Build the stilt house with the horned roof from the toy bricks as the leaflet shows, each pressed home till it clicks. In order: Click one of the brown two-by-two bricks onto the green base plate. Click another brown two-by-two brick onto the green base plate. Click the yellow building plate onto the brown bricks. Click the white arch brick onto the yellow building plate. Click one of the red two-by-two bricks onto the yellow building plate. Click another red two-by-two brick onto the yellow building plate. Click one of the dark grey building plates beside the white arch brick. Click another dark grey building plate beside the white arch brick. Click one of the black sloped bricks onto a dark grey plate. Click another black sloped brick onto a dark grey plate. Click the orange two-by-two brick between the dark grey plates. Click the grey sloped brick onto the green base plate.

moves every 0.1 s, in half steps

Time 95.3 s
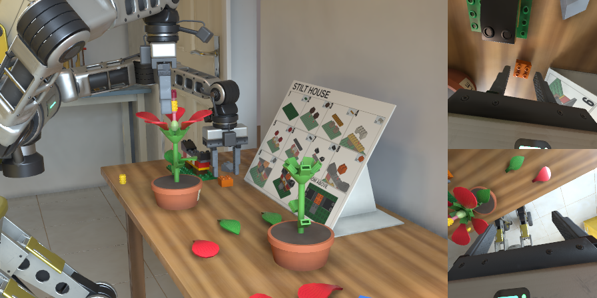C515 R470551528500600500512500401110e436509465 L500612605500600500595500530047e446546652

L500532500
L500520500
hold
L500500500
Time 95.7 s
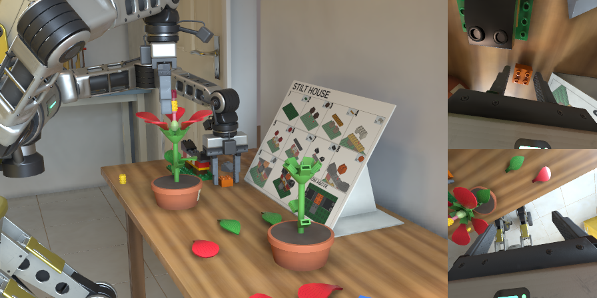C515 R470551528500600500512500401110e436509465 L500617605500600500595500530047e446548651

L500500500500500500460
L500500500500500500460
L500500500500500500460
L500500500500500500490
L500500500500500500490
L500500500500500500490
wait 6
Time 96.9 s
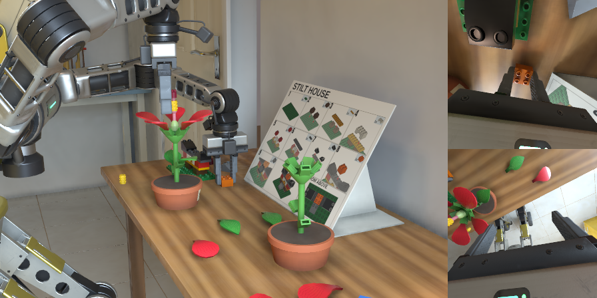C515 R470551528500600500512500401110e436509465 L500617605500600500595500530030e446548651

L500486500
L499468503
L493438509
L485418517
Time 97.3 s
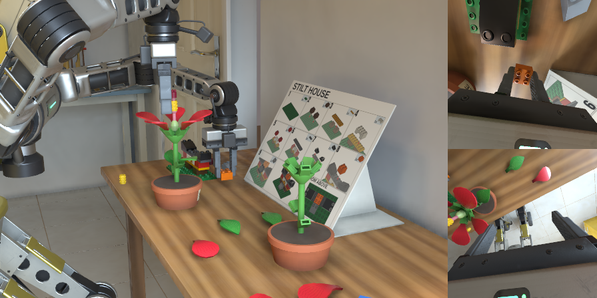C515 R471551528500600500512500401110e436509465 L500612606500600500595500530030e445545653

L476410531500498500500
L467420546501496502500
L464446554501496502500
L464474554501496502500
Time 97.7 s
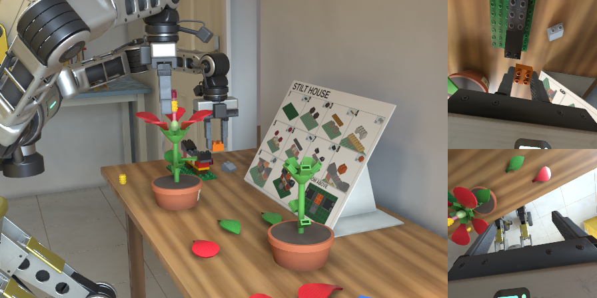C515 R470551528500600500512500401110e436509465 L493594615500600500595500532030e438538661

L472492542500496500500
L478498531
L471500540500496500500
L460502555500494500500e450498546
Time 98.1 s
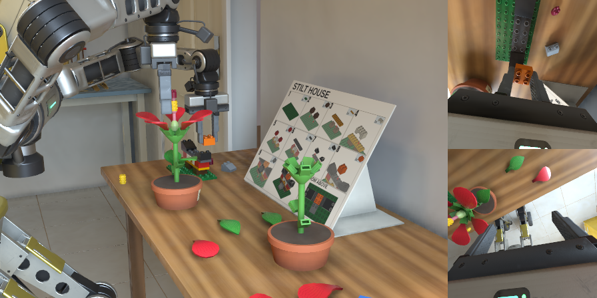C515 R471551527500600500512500401110e436509465 L487593623500600500594500534030e431538669

L455514559498492501500
L460528551501494502500
L476534531501496502500
L490532513
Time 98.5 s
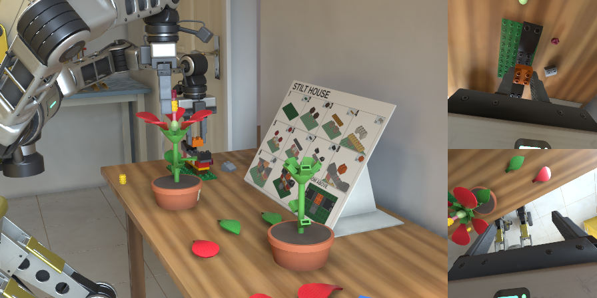C515 R470551528500600500512500401110e436509465 L480597633500600500592500538030e422540677

L497520503
hold
hold
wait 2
L502504499
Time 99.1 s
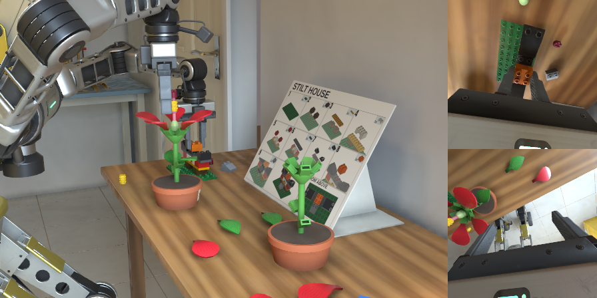C515 R470551528500600500512500401110e436509465 L479600634500600500592500539030e422541678

L502508499
L500510500
L500510500
L500514500
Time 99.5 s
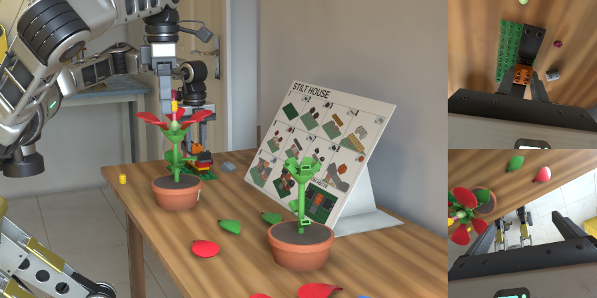C515 R470551528500600500512500401110e436509465 L479601634500600500592500539030e422542678

L500518500
L500524500
L500526500
hold
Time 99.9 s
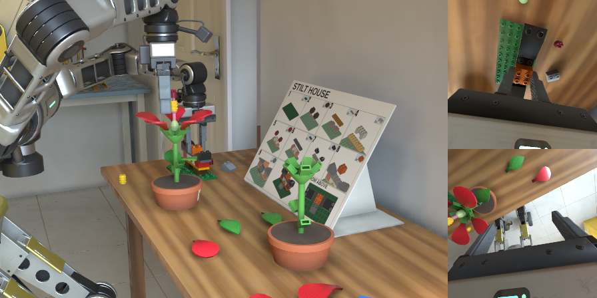C515 R470551527500600500512500401110e436509465 L479602634500600500592500539030e422542678

hold
L500514500
L500504500
L500502500
hold
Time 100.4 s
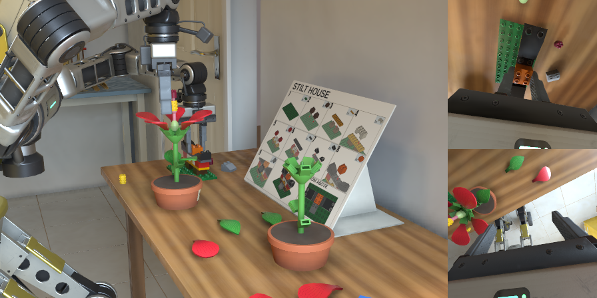C515 R470551527500600500512500401110e436509465 L479602634500600500592500539030e422542678

hold
hold
L500502500500498500517
hold
hold
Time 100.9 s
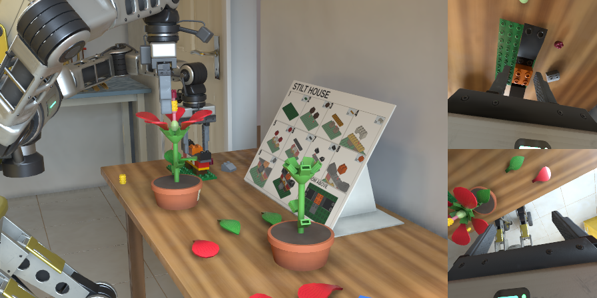C515 R471551528500600500512500401110e436509465 L479603634500600500592500539047e422542678

hold
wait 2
L502484499
L504470500500498500500
L523458504500486500500
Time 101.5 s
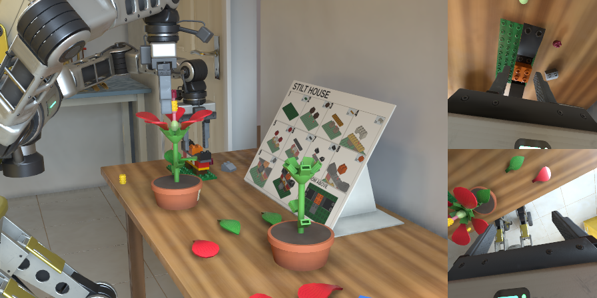C515 R470551528500600500512500401110e436509465 L480600634500600500592500540047e422541678

L544462508500472500500
L575488510500452500500
L595520515500438500500e559500450
L586550515500444500500
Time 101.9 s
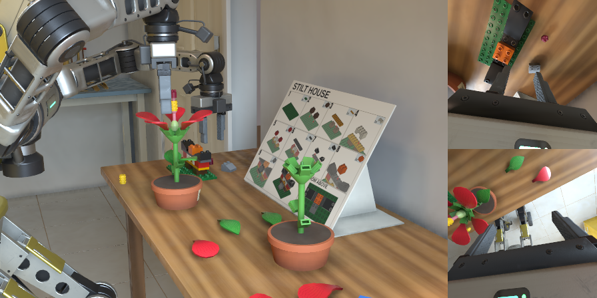C515 R470551528500600500512500401110e436509465 L494597636500600500574500567047e430540670

L563564511502460499500
L535560507502478499500
L514546503500490500500
L503524501
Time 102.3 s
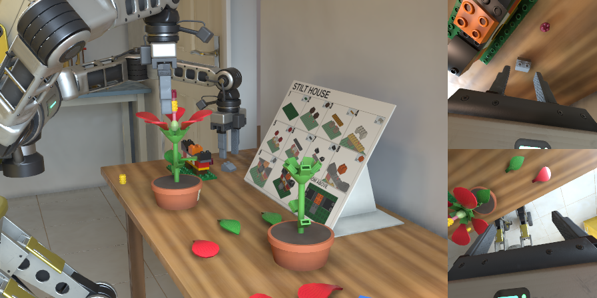C515 R471551528500600500512500401110e436509465 L503608638499600500559501580047e437545665

hold
hold
L501514502
L501528502
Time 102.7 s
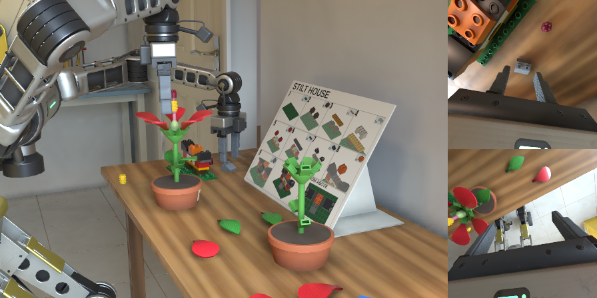C515 R470551528500600500512500401110e436509465 L503611638500600500559500580047e437546665

L499536503
L498534501
L500520500
L500508500
